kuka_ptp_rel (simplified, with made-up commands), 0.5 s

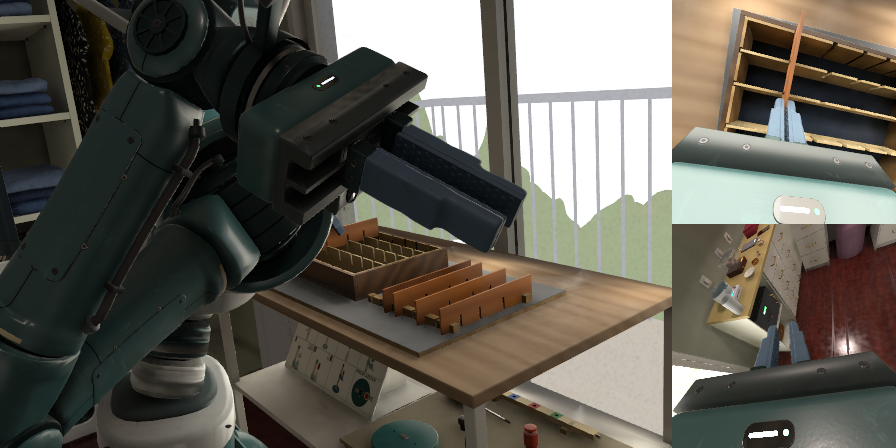R joints 116 145 -51 138 -100 90 44, 124 -575 404, 59 -65 -48, -81 -53 -26, 15. L joints 51 101 -75 86 -79 38 -2, 382 661 100, 48 13 -87, 26 -97 0, 2. Torso joints 387. Base. Camera -31 -857 479, 25 94 -23, 95 -28 -11

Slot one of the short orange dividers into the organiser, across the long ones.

L: PTP_REL {A1 -1.63, A2 -2.01, A3 -2.38, A4 -1.64, A5 0.75, A6 -3.99, A7 -0.73}
L: GRIP(0.0)
